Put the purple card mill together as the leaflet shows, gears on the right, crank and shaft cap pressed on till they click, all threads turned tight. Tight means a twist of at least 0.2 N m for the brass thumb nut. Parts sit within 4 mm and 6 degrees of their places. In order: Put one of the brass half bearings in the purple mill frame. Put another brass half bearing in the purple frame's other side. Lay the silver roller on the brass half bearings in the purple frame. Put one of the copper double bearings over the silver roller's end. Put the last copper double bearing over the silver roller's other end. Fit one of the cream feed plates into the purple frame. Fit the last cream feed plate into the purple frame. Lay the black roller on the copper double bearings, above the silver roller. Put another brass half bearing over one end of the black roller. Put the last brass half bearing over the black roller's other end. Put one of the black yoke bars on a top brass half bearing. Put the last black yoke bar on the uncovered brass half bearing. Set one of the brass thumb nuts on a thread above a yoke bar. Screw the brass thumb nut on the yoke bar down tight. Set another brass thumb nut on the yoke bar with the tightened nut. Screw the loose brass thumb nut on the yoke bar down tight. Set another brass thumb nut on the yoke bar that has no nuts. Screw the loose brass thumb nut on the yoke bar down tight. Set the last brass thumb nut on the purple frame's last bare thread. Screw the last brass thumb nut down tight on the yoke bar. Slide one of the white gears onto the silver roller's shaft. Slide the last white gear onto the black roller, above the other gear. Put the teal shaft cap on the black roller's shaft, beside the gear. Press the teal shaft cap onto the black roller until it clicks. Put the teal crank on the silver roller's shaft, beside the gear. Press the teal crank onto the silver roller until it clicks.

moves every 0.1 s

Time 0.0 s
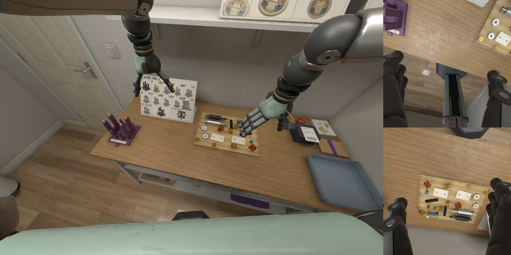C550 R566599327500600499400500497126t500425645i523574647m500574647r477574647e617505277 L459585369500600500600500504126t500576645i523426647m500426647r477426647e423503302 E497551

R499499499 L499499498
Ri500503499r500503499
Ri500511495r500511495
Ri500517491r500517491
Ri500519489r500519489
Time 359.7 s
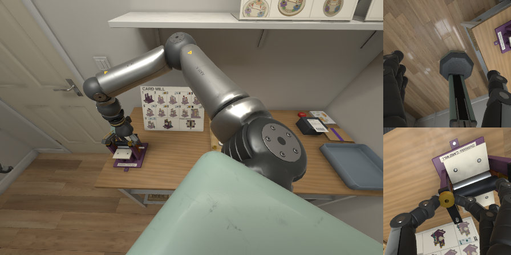C547 R422635344497600502407497537017t500481644i523579644m500516645r477578645e492537357 L361586273500600499560500580126t500576645i523426647m500426647r477426647e393502204 E446548

Ri500498501
hold
hold
R500499499500512501500
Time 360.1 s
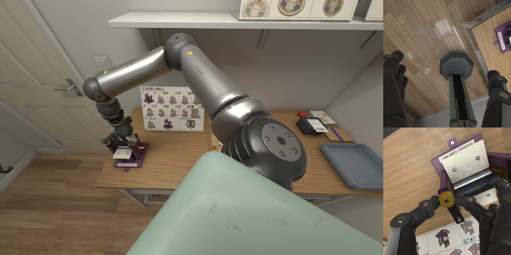C547 R422635344497600502408497540017t500481644i523578645m500516645r477578645e492537357 L361586273500600499560500580126t500576645i523426647m500426647r477426647e393502204 E446548

R500499499500521501500
R500498499500515500500
R500498499500506500500
hold
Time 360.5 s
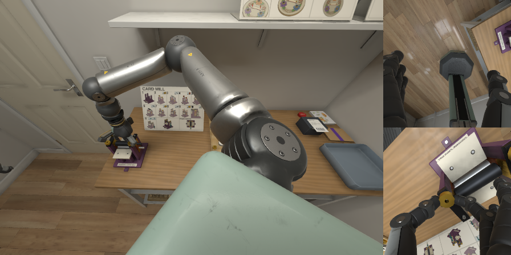C547 R422635344497600502418497557017t500481644i523577645m500516645r477578645e492539357 L361586273500600500560500580126t500576645i523426647m500426647r477426647e393503204 E446548

hold
Rt500523489m500467482
Rt500508498m500488496
Rt500499500m500500501
Rm500501500
Rt500500499
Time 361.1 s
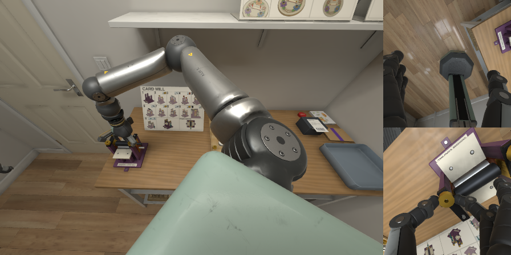C547 R422634344497600502418496557021t500479645i523577645m500518646r477578645e492539357 L361586273500600500560500580126t500576645i523426647m500426647r477426647e393503204 E446548

R501498499500501500500t500500499m500500499
R502490500500500500500t500498499m500502499
R507482503500497500500t500494500i500508496m500507500r500508496
R523485513500488500500t500493500i500514492m500508500r500514492
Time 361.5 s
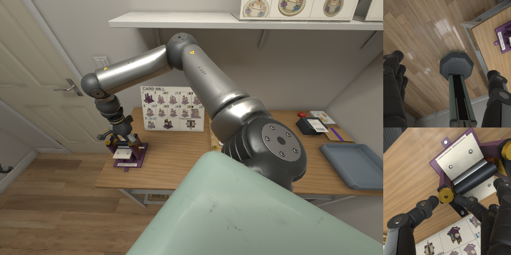C547 R423631345497600502417496556026t500477644i523579645m500520646r477579645e494537358 L361586273500600499560500580126t500576645i523426647m500426647r477426647e393502204 E446548

R540493524500479500500t500495501i500514492m500506501r500516490e537493513
R550499529500475500500i500513491r500513491e546495514
R553502527500473500500i500512492r500510493
R555506521501472499500i500510493
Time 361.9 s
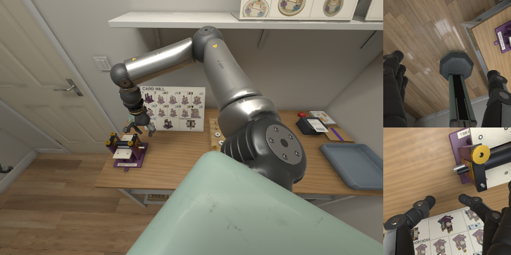C547 R442630356496600501403496523036t500472645i523595635m500526646r477595634e515535364 L361586273500600500560500580126t500576645i523426647m500426647r477426647e393502204 E446548

R555509515501472499500i500507495r500505497
R556513509500473499500r500504497
R557516504500473499500r500503497e550512501
R556518500501473499500i500501499e549515498
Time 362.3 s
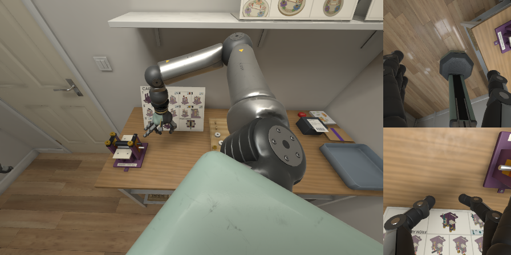C547 R464634361496600499401496487037t500472645i523601630m500526646r477601631e539540366 L361586273500600499560500580126t500576645i523426647m500426647r477426647e393502204 E446548

R556518499501473500500i500502498e551518494
R556518499500473500500r500502498
R556518499500473499500r500502498
R556518499501474499500r500505496
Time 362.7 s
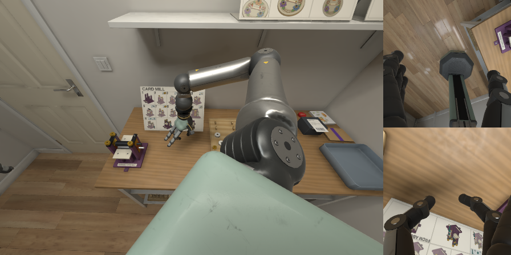C547 R491644361497600498417496444037t500472645i523601631m500526646r477597634e563550361 L361586273500600499560500580126t500576645i523426647m500426647r477426647e392503205 E446548

R556518500501473499500
R556518500500473499500e547523471 Le500502503
R555518499500474499500e541511471
R561519500501472498500e542501467
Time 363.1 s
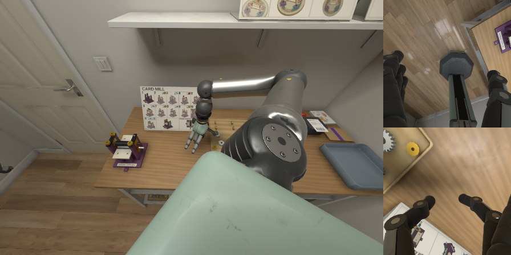C547 R515653361498600497446496416037t500472645i523601631m500526646r477601630e584560348 L361586273500600499560500580126t500576645i523426647m500426647r477426647e392503205 E446548

R555516500501474499500e535495469
R541512500501480500500e524495476
R528508500501486500500
R514504499501492499500
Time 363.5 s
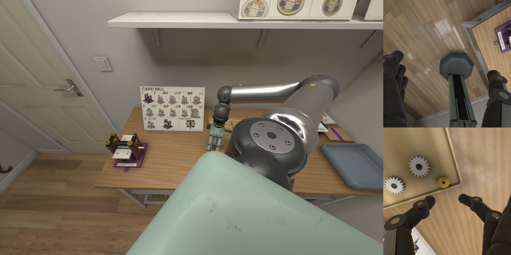C547 R533659362498600497474497404037t500472645i523601631m500526646r477602630e596558337 L360586273500600500560500580126t500576645i523426647m500426647r477426647e392503205 E446548

hold
R500499499500500500500
hold
hold
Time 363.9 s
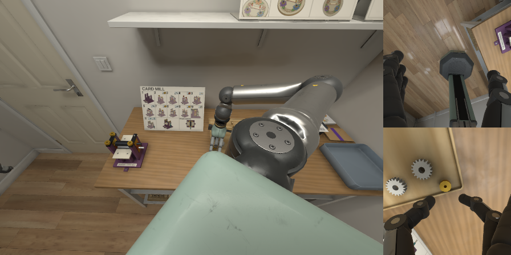C547 R535659362499600497476497403037t500472645i523601631m500526646r477602630e597558336 L361586273500600499560500580126t500576645i523426647m500426647r477426647e392503205 E446548

R501507500500498500500
R501516502500496500500
R500518502500496499500
R500515500
